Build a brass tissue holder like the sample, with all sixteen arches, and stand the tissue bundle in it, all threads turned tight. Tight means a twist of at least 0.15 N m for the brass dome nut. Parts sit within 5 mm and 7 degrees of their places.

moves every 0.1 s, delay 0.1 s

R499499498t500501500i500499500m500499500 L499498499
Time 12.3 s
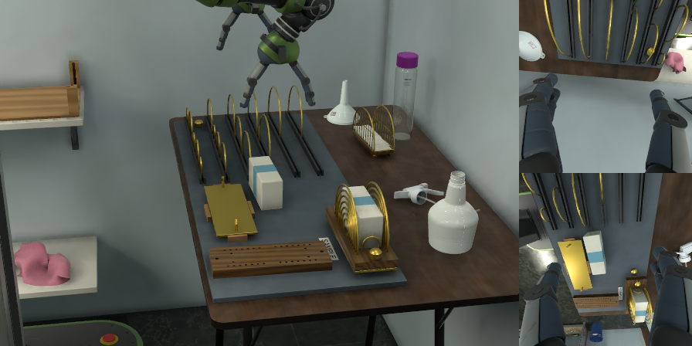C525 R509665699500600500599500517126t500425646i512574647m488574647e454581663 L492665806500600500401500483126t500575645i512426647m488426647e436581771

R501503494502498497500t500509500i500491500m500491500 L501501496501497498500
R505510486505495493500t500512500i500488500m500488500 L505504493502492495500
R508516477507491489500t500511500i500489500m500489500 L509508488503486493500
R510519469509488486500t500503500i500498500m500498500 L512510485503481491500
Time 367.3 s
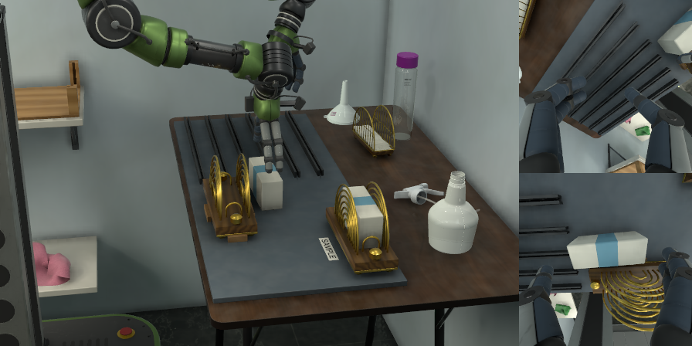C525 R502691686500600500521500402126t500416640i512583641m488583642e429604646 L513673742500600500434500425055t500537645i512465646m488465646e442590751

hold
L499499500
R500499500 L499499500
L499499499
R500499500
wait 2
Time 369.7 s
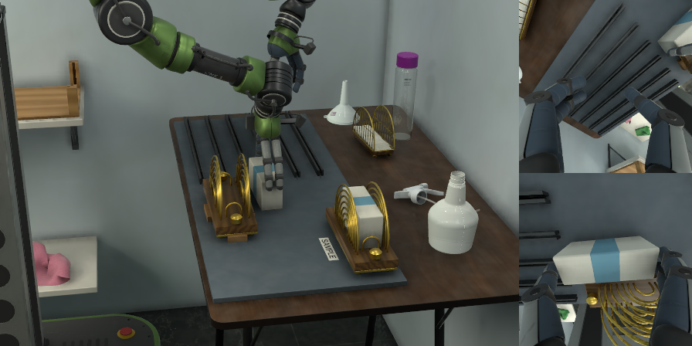C525 R503701685500600500521500402126t500423644i512577645m488576645e434603647 L513673742500600500434500425055t500537645i512465646m488465646e443590751

Rt500501501i500498501m500498501
Rt500503501m500496501
R499496500t500504502m500497501
R499489500
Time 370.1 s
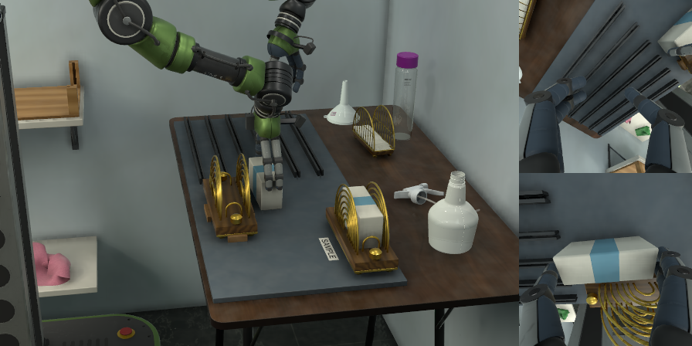C525 R503701685500600500521500402126t500423644i512576645m488575645e434603647 L513673742500600500434500425055t500537645i512465646m488465646e443590751

R499479500t500505503i500496502m500495503
R498469499
R496457497m500495502
R493447494
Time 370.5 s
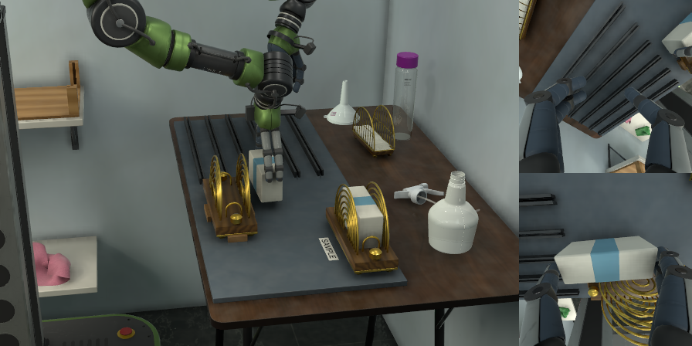C525 R503694685500600500521500402126t500424645i512575646m488575646e431604646 L513673742500600500434500425055t500537645i512465646m488465646e443590751

R489440490500501500500
R486437487
R482439482
R477444478500501501500
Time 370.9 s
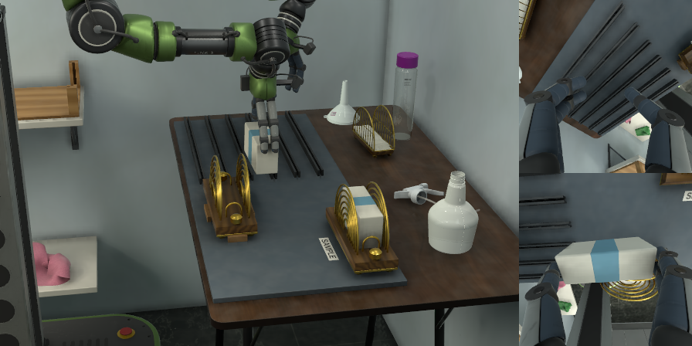C525 R500675682501600500521500402126t500425646i512575646m488574646e421606644 L513673742500600500434500425055t500537645i512465646m488465646e443590751

R470457471
R462473463500502501500
R460491462
R465505467499502501500
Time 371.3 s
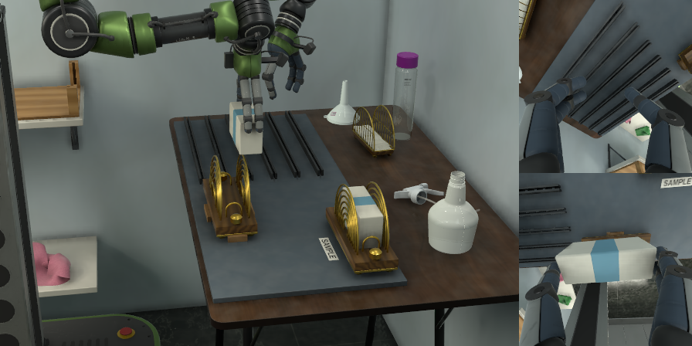C525 R491662672500600500519500402126t500425646i512575646m488574646e410607640 L513673742500600500434500425055t500537645i512465646m488465646e443590751

R475510478
R487508488
hold
hold
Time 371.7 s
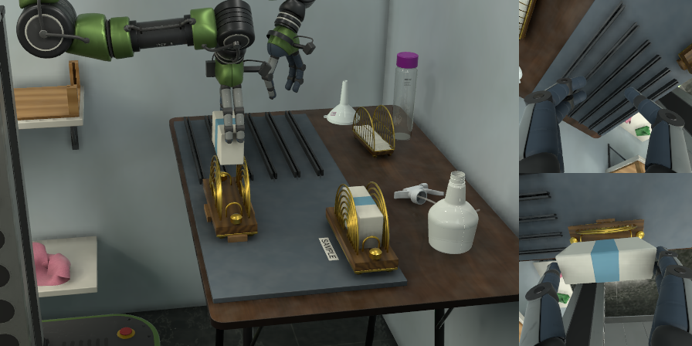C525 R483665665499600500518500402126t500425646i512575647m488574646e401607639 L513673741500600500434500425055t500537645i512465646m488465646e443590751

R499500500
hold
hold
hold
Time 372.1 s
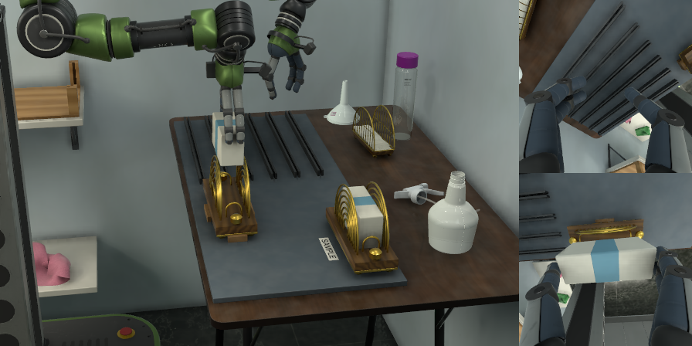C525 R483665664499600500518500402126t500425646i512574647m488574646e401607639 L513673742500600500434500425055t500537645i512465646m488465646e443590751

R501504499501500498500
R503510498501500496500
R502516498501500496500
R500519499
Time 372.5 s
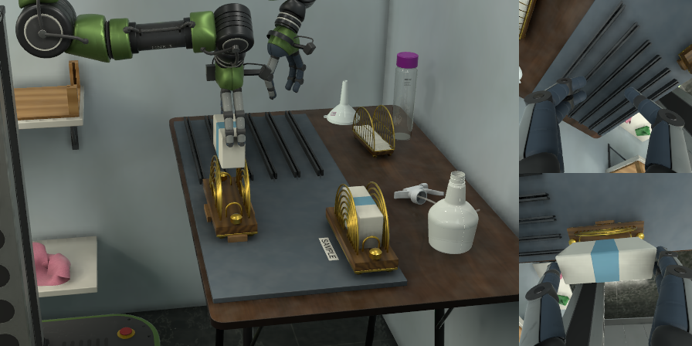C525 R484667664502600500518500402126t500425646i512574647m488574646e400607639 L513673741500600500434500425055t500537645i512465646m488465646e443590751

R498520499
R498520500
R498520500
R498520500
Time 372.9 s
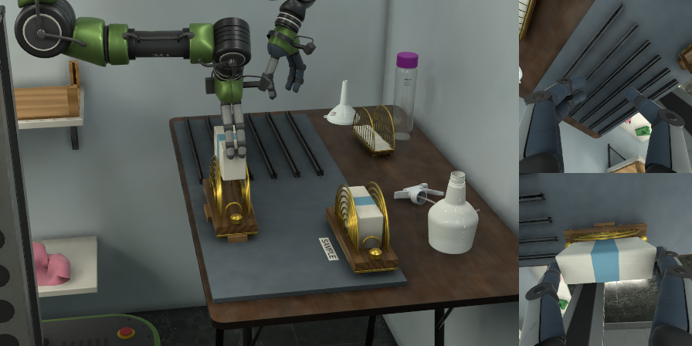C525 R484673664503600501518500402126t500425646i512574647m488574646e400606639 L513673741500600500434500425055t500537645i512465646m488465646e443590751

R498520500
R498520500
R497520500
R498520500
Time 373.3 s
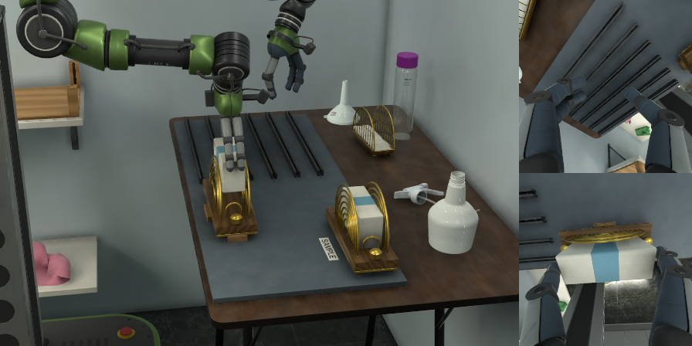C525 R484680664503600501518500402126t500425646i512574647m488574646e400607639 L513673741500600500434500425055t500537645i512465646m488465646e443590751

R497520500
R498520500
R498520500
R499518500t500503501i500499500m500496502
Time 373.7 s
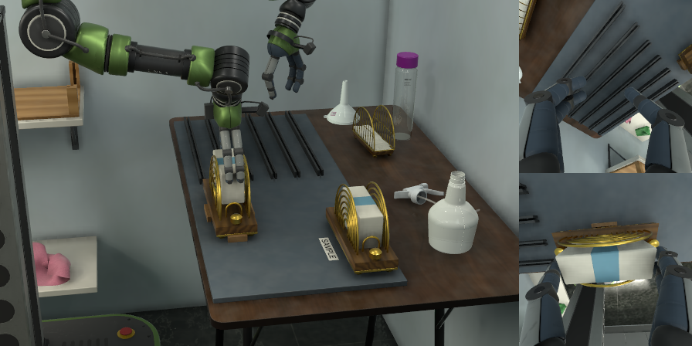C525 R483687664503600501518500402126t500425646i512574647m488574646e402607639 L513673741500600500434500425055t500537645i512465646m488465646e443590751

R499513499
hold
hold
hold
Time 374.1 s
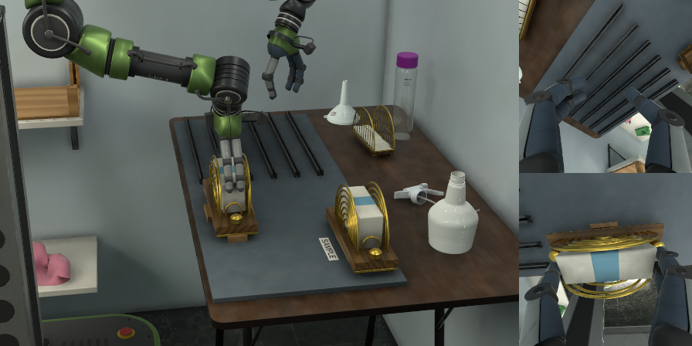C525 R483691664503600501518500402126t500425646i512574646m488574647e403607639 L513673741500600500434500425055t500537645i512465646m488465646e443590751

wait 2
R499501501
R499503501
R499505500
R499505500
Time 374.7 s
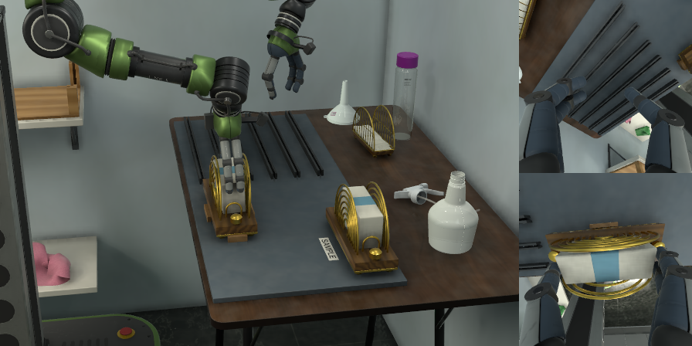C525 R483692664503600501518500402126t500425646i512574646m488574647e403607639 L513673741500600500434500425055t500537645i512465646m488465646e443590751

hold
R498499500
hold
hold
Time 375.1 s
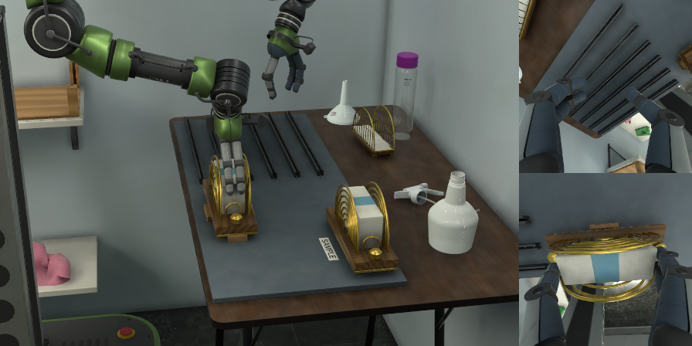C525 R483693664503600501518500402126t500425646i512574646m488574647e404607640 L513673742500600500434500425055t500537645i512465646m488465646e443590751

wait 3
Rt500502501m500497501
Rt500501500i500499500m500499500
Rt500499499i500501499m500501499
Rt500497499i500503499m500503499
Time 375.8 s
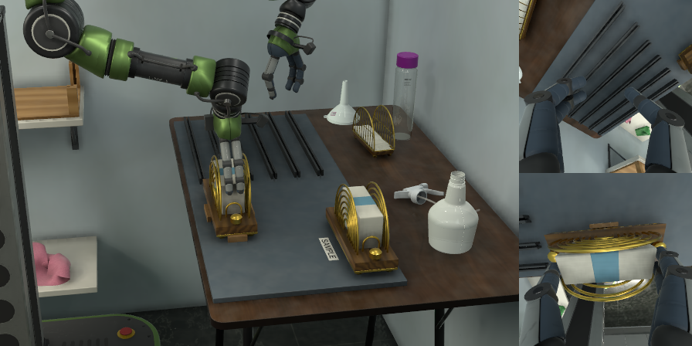C525 R483692664503600501518500402126t500425646i512574646m488574647e403607639 L513673741500600500434500425055t500537645i512465646m488465646e443590751

Rt500496498i500505498m500504498
Rt500494496i500507496m500506496
Rm500505497
Rt500496498
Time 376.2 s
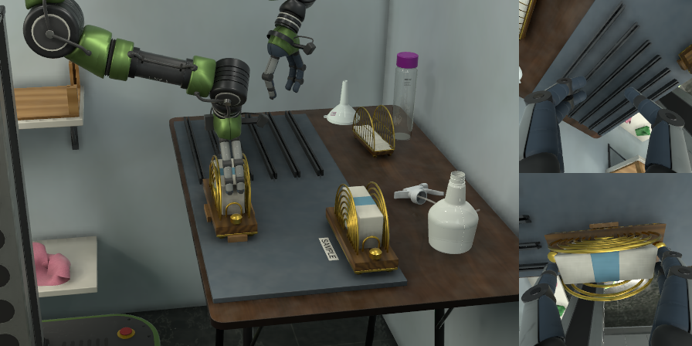C525 R483692664503600501518500402126t500421643i512579644m488578645e403607639 L513673741500600500434500425055t500537645i512465646m488465646e443590751

Rt500498499m500502499
hold
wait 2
R499487500
R499473500
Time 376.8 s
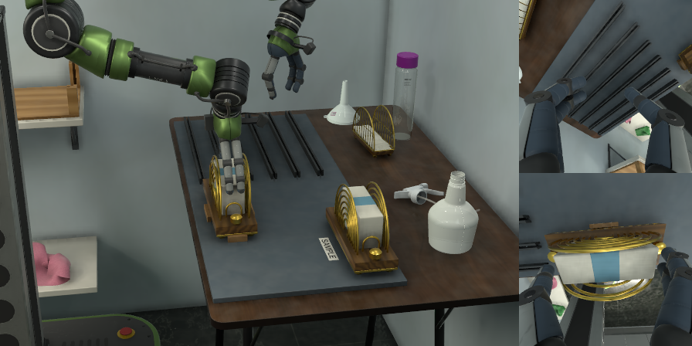C525 R483692664503600501518500402126t500417641i512582642m488582642e403607639 L513673741500600500434500425055t500537645i512465646m488465646e443590751

R499456500
R499446500
R498448500
R499457500
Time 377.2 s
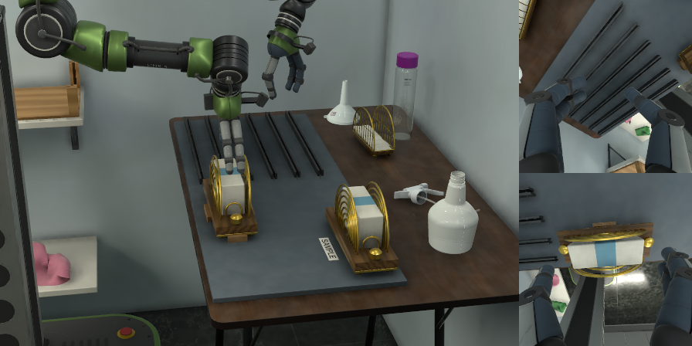C525 R483679664503600501518500402126t500417641i512582642m488582642e400607639 L513673741500600500434500425055t500537645i512465646m488465646e443590751

R498473500
R499486500
hold
hold
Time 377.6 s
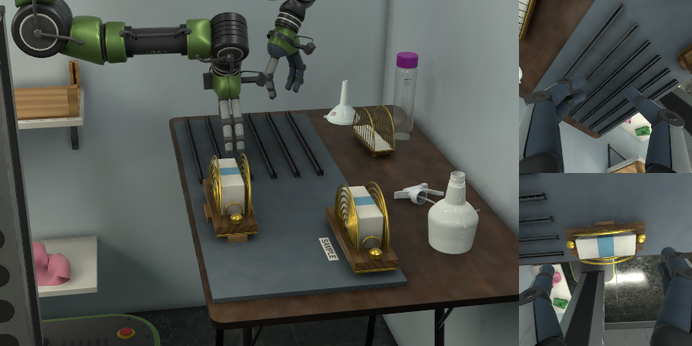C525 R483670664503600501518500402126t500417641i512582642m488582642e398606639 L513673741500600500434500425055t500537645i512465646m488465646e443590751

hold
hold
hold
hold
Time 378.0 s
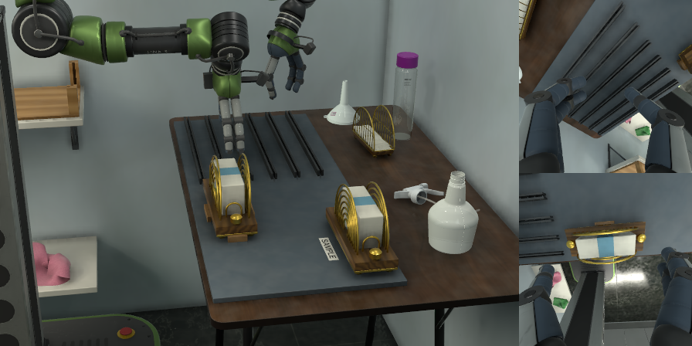C525 R483670664503600501518500402126t500417641i512582642m488582642e398606639 L513673741500600500434500425055t500537645i512465646m488465646e443590751

hold
hold
hold
hold
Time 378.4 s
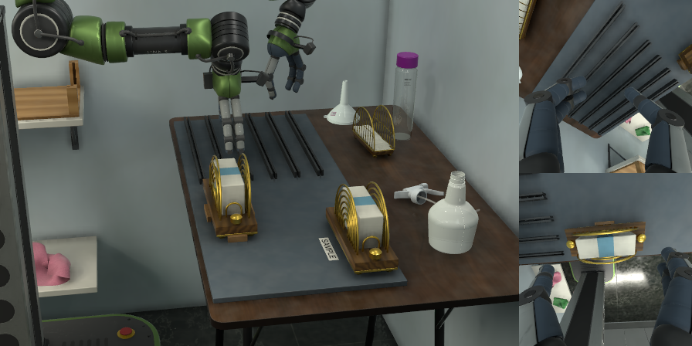C525 R483670664503600501518500402126t500417641i512582642m488582642e398606639 L513673741500600500434500425055t500537645i512465646m488465646e443590751

done
